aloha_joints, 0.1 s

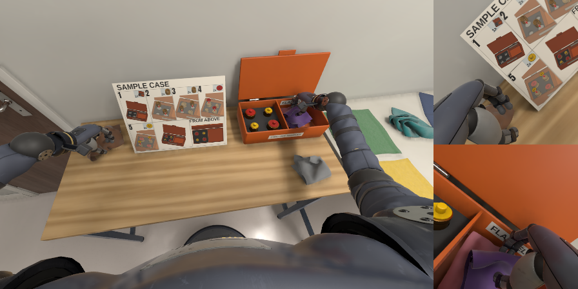R joints 25 37 -6 66 45 -47 -13, 638 -471 916, 16 0 -99, 99 0 16, 30, tips 15 24 124, 24 69 125, 6 70 125, -10 40 66, -21 39 59. L joints 26 76 -46 112 52 -38 28, 499 349 993, 8 -3 -100, -96 27 -9, 29, tips 15 -25 125, 24 -68 125, 6 -68 125, -10 -40 66, -21 -39 59. Torso joints 829. Base. Head -8 58. Camera 119 -10 1525, 52 -7 -85, -14 -99 0
[0.445, 1.333, -0.795, 1.961, 0.915, -0.661, 0.484, 0.30, 0.015, -0.025, 0.125, 0.024, -0.068, 0.125, 0.006, -0.068, 0.125, -0.010, -0.040, 0.066, -0.021, -0.039, 0.059, 0.435, 0.646, -0.108, 1.153, 0.790, -0.814, -0.227, 0.32, 0.015, 0.024, 0.124, 0.024, 0.069, 0.125, 0.006, 0.070, 0.125, -0.010, 0.040, 0.066, -0.021, 0.039, 0.059, 0.829, 0.000, 0.000, 0.000, -0.139, 1.013]

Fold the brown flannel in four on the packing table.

[0.445, 1.333, -0.795, 1.961, 0.915, -0.661, 0.484, 0.30, 0.015, -0.024, 0.124, 0.024, -0.069, 0.125, 0.006, -0.069, 0.125, -0.010, -0.040, 0.066, -0.021, -0.039, 0.059, 0.436, 0.665, -0.102, 1.201, 0.782, -0.862, -0.193, 0.32, 0.015, 0.024, 0.124, 0.024, 0.069, 0.125, 0.006, 0.070, 0.125, -0.010, 0.040, 0.066, -0.021, 0.039, 0.059, 0.829, 0.000, 0.000, 0.000, -0.139, 1.012]
